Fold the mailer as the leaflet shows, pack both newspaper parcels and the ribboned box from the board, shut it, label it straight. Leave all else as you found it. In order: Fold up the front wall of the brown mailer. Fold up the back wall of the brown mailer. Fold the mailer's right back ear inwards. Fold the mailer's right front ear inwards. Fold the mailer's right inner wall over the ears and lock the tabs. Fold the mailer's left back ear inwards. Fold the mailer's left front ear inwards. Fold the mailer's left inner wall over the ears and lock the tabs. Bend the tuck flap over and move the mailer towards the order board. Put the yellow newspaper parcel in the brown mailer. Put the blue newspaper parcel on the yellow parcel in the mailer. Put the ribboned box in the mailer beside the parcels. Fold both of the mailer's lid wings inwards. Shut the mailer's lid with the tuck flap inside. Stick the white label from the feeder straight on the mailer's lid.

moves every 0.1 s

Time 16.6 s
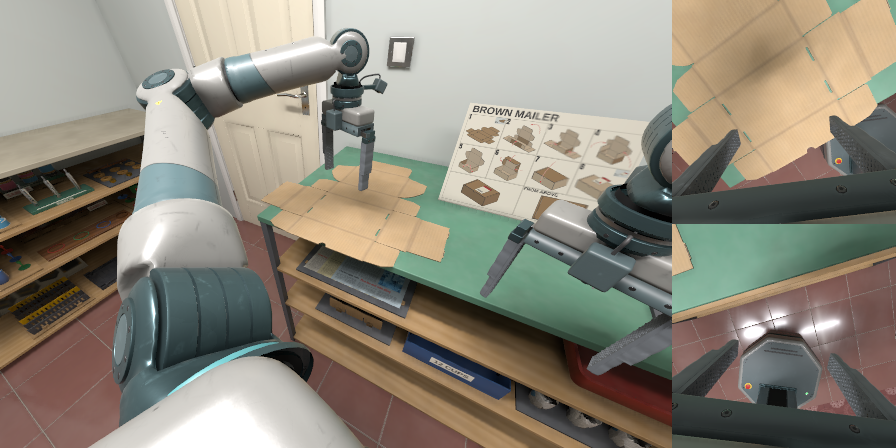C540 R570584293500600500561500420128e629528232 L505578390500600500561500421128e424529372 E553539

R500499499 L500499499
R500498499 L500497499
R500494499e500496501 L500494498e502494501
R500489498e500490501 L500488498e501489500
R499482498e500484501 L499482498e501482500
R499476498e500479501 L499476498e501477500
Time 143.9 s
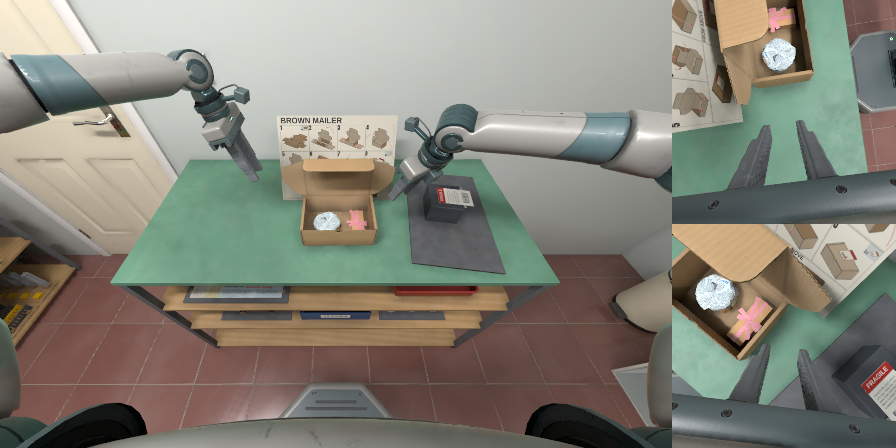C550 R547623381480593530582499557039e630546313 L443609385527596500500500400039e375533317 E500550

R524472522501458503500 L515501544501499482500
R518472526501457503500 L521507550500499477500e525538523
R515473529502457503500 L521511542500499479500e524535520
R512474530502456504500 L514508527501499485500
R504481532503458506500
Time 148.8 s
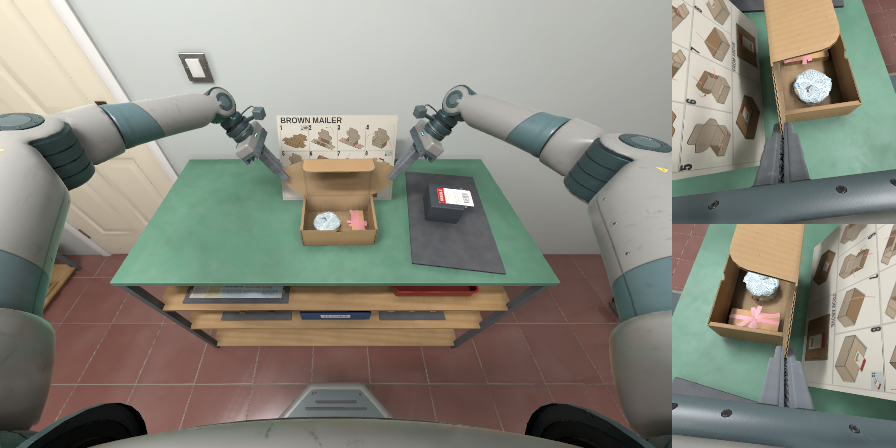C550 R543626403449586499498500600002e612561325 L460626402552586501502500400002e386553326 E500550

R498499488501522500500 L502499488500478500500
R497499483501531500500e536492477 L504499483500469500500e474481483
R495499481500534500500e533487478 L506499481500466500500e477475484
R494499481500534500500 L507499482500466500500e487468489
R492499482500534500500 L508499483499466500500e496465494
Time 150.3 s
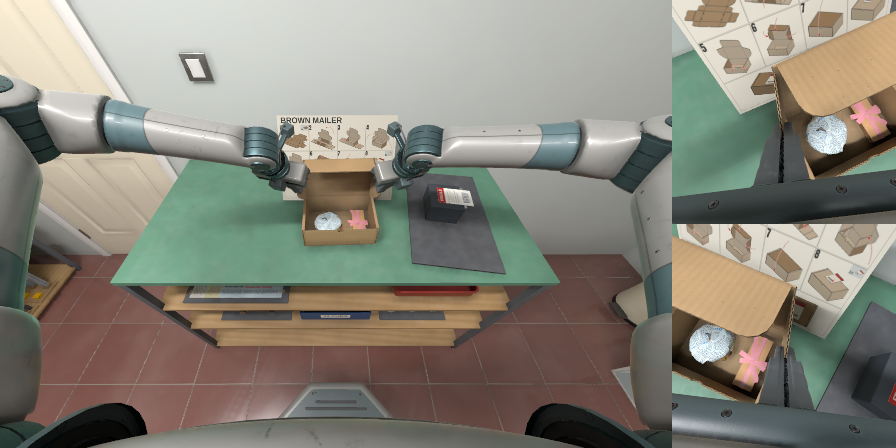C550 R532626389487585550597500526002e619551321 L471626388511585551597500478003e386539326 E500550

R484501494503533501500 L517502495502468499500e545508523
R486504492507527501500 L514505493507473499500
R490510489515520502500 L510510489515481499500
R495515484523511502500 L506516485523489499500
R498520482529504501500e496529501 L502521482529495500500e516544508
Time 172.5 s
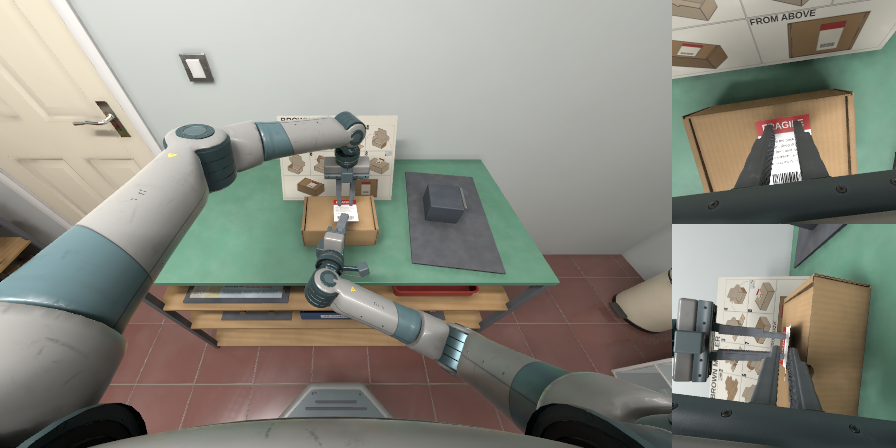C550 R506641373521521596496598480012e569648280 L507645393500600504600500502027e439564340 E500550

hold
R498498491e494505489
R497496483e491510479
R500493478498499500500e493511477
R506488479496498501504e501507484 L500501498
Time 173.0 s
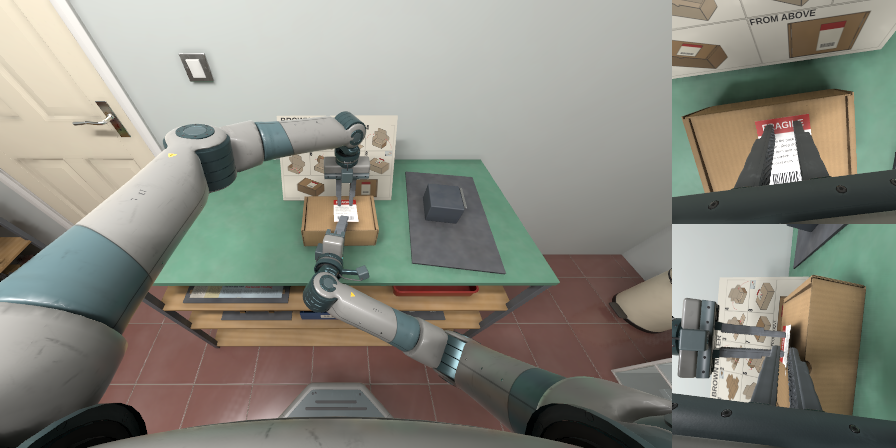C550 R505640369521521596495598479012e567650275 L507645392500600503600500502027e439564340 E500550

R516484483490496502500e512501496 L500497493
R525480488484493502506e521495506 L500493486
R533476491480491503500e527490516 L500493477
R538473494477490503506e529485523 L500494473
R541471496477489502500e531480530 L500499476
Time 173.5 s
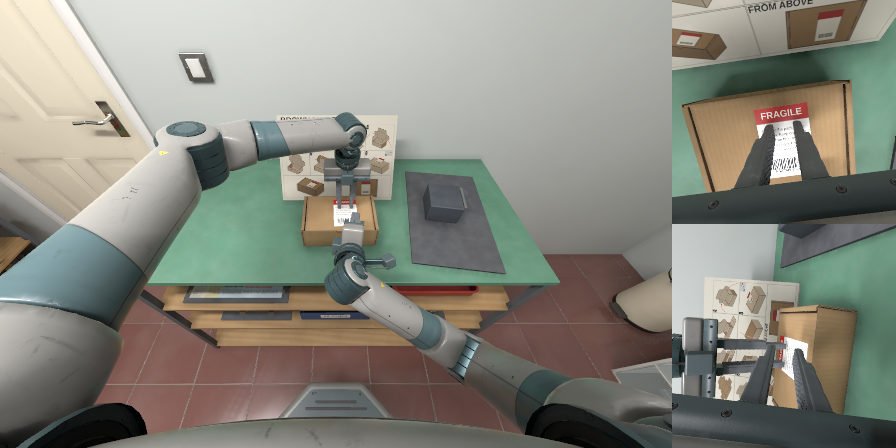C550 R515633364512541590495591459026e574648276 L507644387500600504600500502027e435563340 E500550

R543471499477488501507e532475535 L500503482
R544471501477487500500e533472538 L500506490
R546472503477487499507e533468539 L500507494
R547471503477486499500e532465539 L500505497
R544472503479487499500e537460538 L500501497
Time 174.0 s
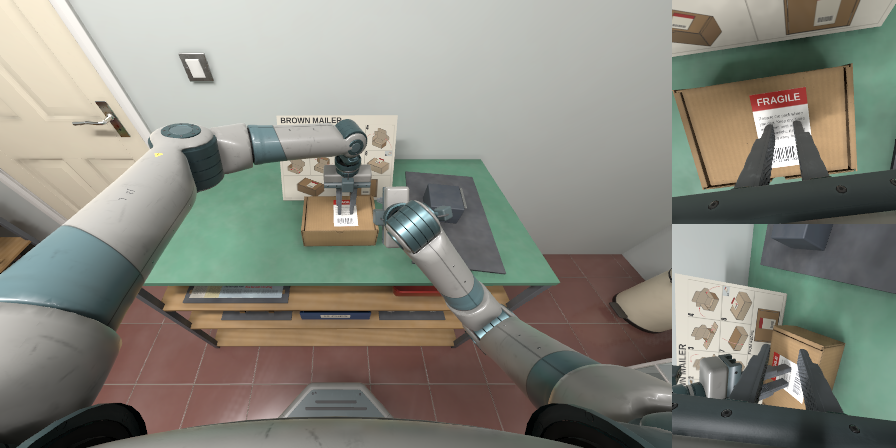C550 R532622365497567574504574433040e587638290 L507646383500600504600500502027e433563339 E500550

R532479501484490500500e532467528 L500497492
L500493486
L499492478
R501497498 L499493474
L498499476
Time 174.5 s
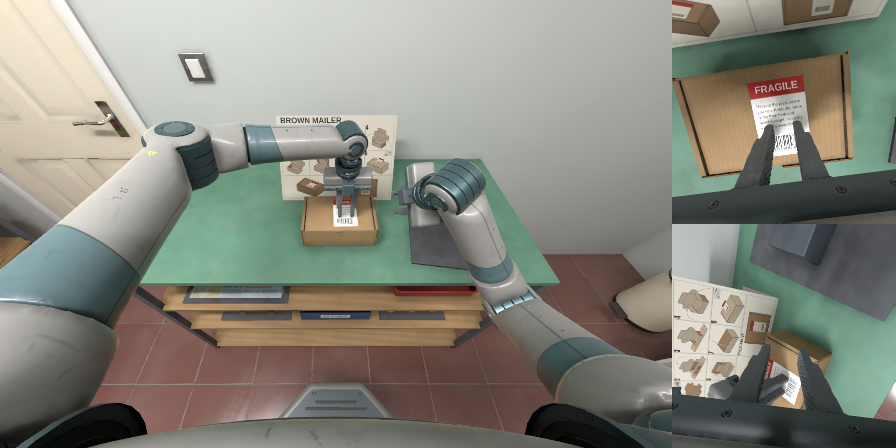C550 R541617366491577563510564424040e595629297 L507644378500600504600500502027e430562339 E500550

L499503482e497500500
L500507489
L500507494
L500506497
hold
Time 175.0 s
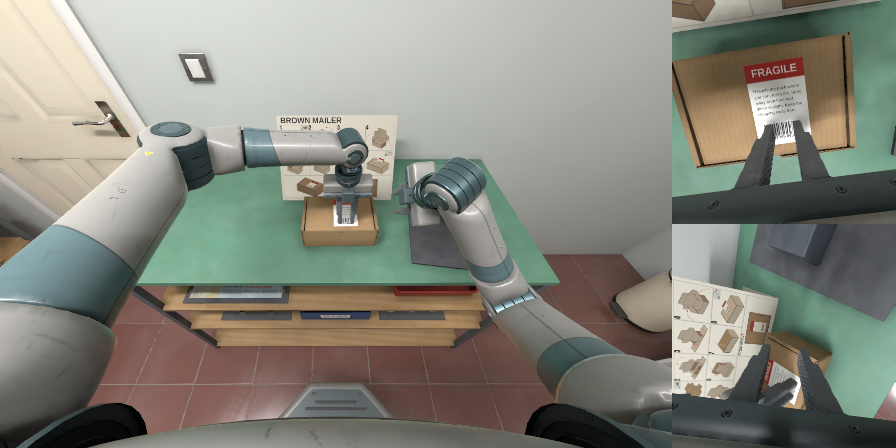C550 R541617366491577563510564424040e595629297 L507646373500600504600500502027e429563339 E500550

hold
hold
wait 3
R498499499
hold
hold
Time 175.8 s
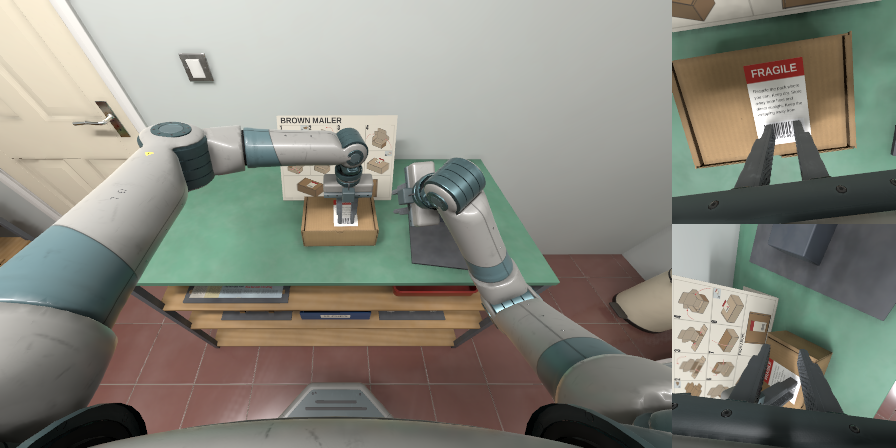C550 R541617366491577563510564424040e595629297 L507646374500600504600500502027e429563339 E500550

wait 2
L498490498
L495477498500500500507
L485465498
L472459497500500500509
L459459496
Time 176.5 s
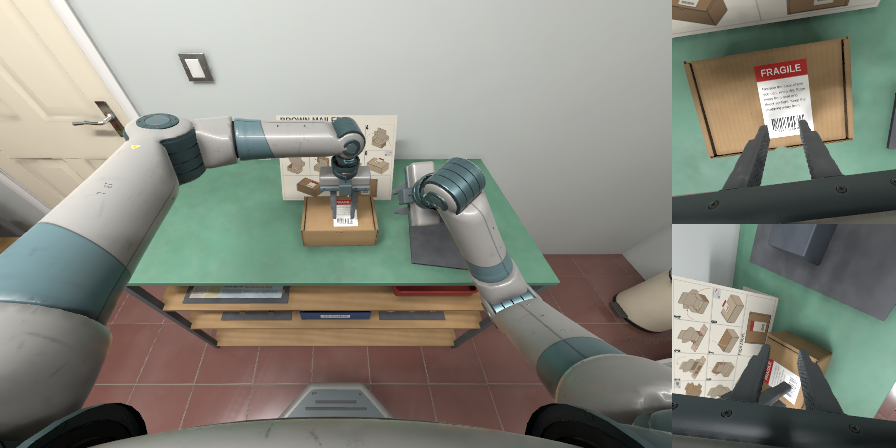C550 R540617366491577563510564424040e594629297 L503638373500600504600500502043e425558339 E500550

L451460495500500500509e455475493
L447460495
L446460495499500500508
L446459495
L449462495
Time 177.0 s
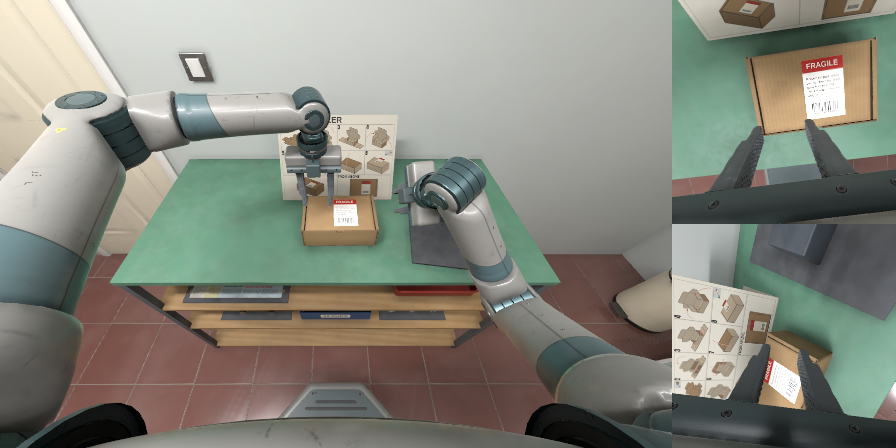C550 R541617366491577563510564424040e595629297 L484622372500600504600500502060e406548335 E500550

L463471496
L478484497
hold
hold
hold
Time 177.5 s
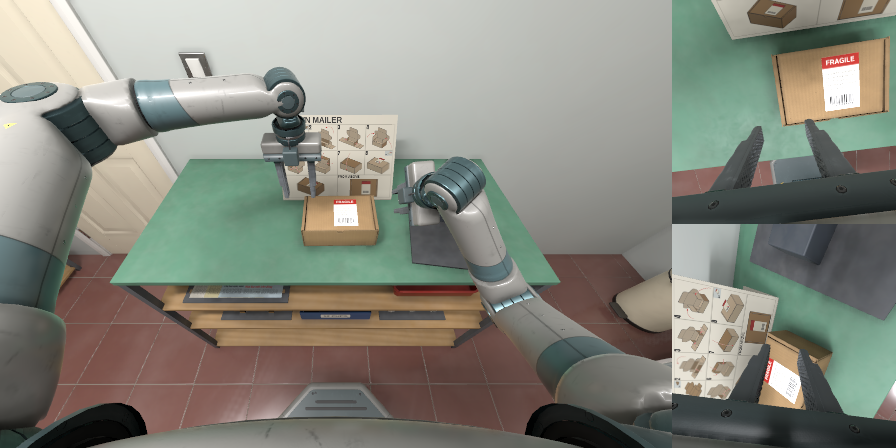C550 R541617366491577563510564424040e595629297 L474615371500600503600500502060e398545332 E500550

hold
L500499498
hold
hold
hold
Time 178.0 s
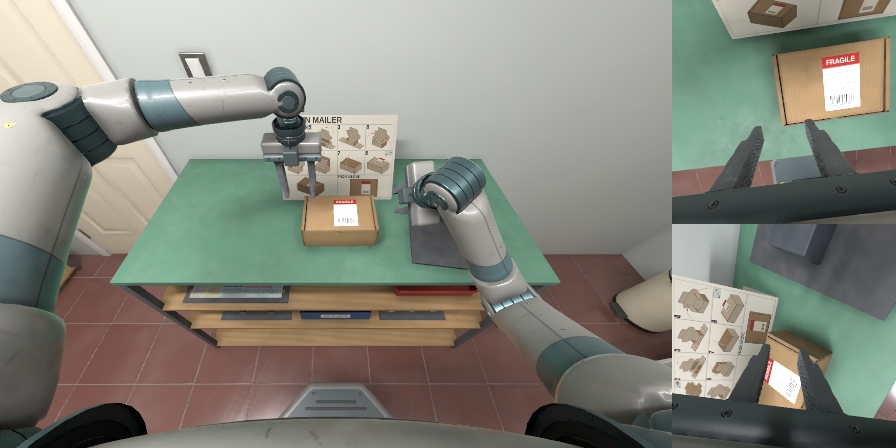C550 R541617366491577563510564424040e595629297 L474615371500600503600500502060e398545332 E500550

hold
hold
hold
hold
hold
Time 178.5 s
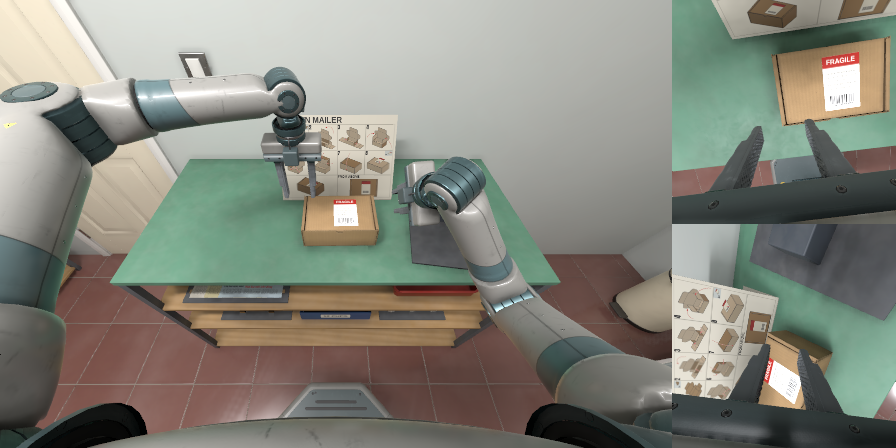C550 R541617366491577563510564424040e595629297 L474615371500600503600500502060e398545332 E500550

done
